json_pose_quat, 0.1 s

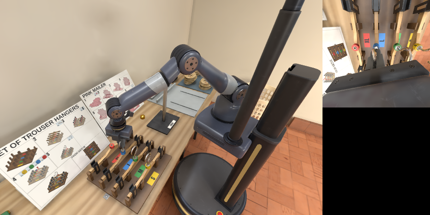R 308 552 154, 0 0 -100, -85 -53 0, 5. Base. Camera -172 795 776, 55 -58 -60, -71 -70 4
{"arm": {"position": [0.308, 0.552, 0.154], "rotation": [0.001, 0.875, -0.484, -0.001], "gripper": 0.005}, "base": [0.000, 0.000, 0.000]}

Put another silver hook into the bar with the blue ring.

{"arm": {"position": [0.308, 0.552, 0.150], "gripper": 0.000}}
